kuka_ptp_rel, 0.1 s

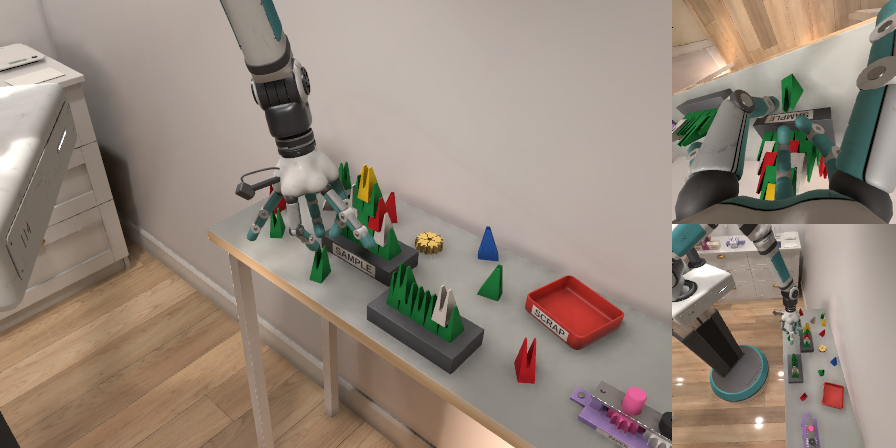R joints -40 52 107 -37 26 24, 476 262 81, 17 -21 -96, 65 76 -5, 30, tips 0 -23 147, 113 -36 129, 14 19 147, -14 18 147, -113 -37 129. Torso joints 856. Base. Camera 351 -503 652, 16 80 -58, 98 -20 -2

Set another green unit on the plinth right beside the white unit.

PTP_REL {A1 0.01, A2 0.92, A3 -0.50, A4 -0.52, A5 -0.33, A6 0.56}
GRIP(29.4)
